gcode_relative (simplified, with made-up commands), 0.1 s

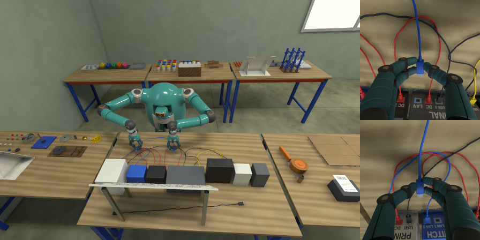R 436 -181 942, 2 1 -100, 1 100 1, 9, tips 0 -14 144, 12 13 145, -12 12 146. L 440 119 940, 3 -1 -100, -1 100 -1, 10, tips 0 14 144, 12 -13 146, -12 -12 146. Base. Camera 1346 267 1966, -78 -7 -63, -6 100 -4

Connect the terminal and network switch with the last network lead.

T1 G91 G1 X16.2 Y8.6 Z-1.5 A0.0 B0.0 C0.0 S0.0
T2 G91 G1 X16.8 Y-0.4 Z-1.3 A0.0 B0.0 C0.0 S0.0
T2 M100 (thumb) 0.0 1.1 0.0
T2 M100 (index) 0.0 1.0 -1.0
